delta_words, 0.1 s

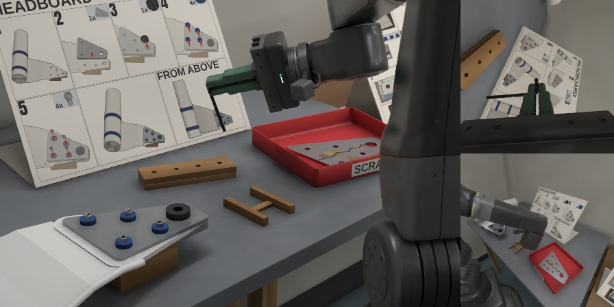R -20 379 1126, -95 28 17, -30 -94 -16, 4. Base. Camera 530, 0 40 92, 100 -1 0

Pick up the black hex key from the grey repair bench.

R left 27 down 5 near 34 tipaway 1 cw 14 tipleft 8 close 4 B500500500
